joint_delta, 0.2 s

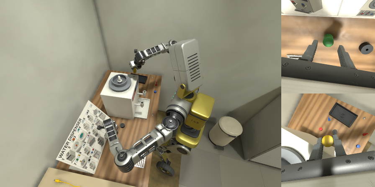R joints 119 27 -99 95 -95 96 -86, 515 -137 341, 45 -27 -85, -50 -86 1, 27. L joints 84 70 -102 104 -96 74 -136, 405 357 60, -1 0 -100, 16 -99 0, 54. Torso joints 353. Base. Camera 1 606 1066, 34 -55 -76, -86 -51 -1

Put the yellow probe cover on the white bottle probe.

R515418531405521507441473 L500500500500500500499500 B500500500
